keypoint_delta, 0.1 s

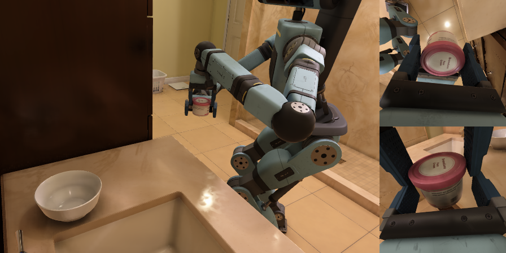R 67 404 959, -5 0 -100, -100 0 5, 94. L 67 361 957, 0 100 0, -100 0 5, 71. Camera 1396, 3 44 90, 100 -6 0

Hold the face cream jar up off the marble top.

R500500495460500502540500498 L500499500510501500490501501
